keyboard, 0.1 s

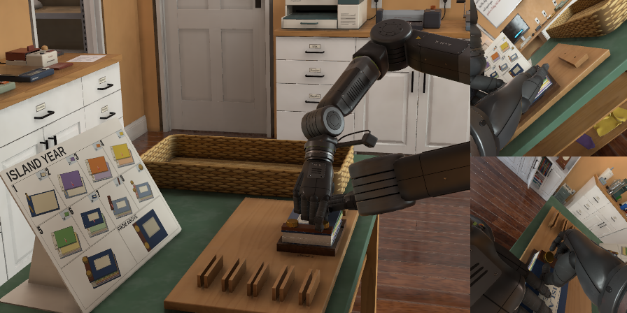R 163 596 1413, 0 100 1, -26 1 -96, 19, tips 17 23 107, 17 70 107, 7 44 74, -10 40 66, -21 40 59. L 239 645 1498, -25 96 13, 84 29 -46, 30, tips 55 -104 75, 26 -143 97, 4 -154 102, -18 -145 97, -40 -123 85. Base. Camera 667, -1 29 96, 100 3 0

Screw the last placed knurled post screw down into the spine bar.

R> q11 x7 thumb 0 2 0 index 1 -2 0 L> x3
